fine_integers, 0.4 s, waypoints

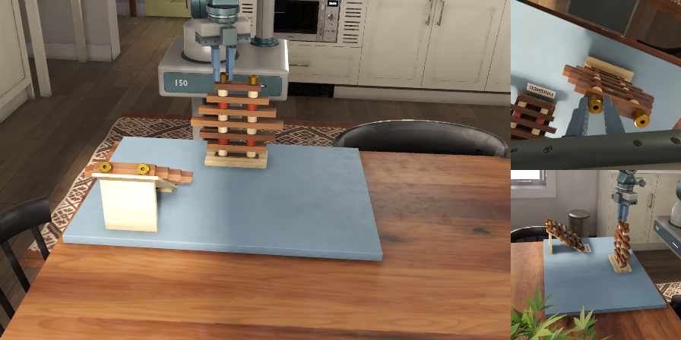R 421 66 991, 1 0 -100, -41 91 -1, 19. Camera 1604 166 1402, -88 -2 -48, -3 100 3
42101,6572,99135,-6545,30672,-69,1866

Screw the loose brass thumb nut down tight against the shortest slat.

42159,6629,99080,7619,30488,28,0
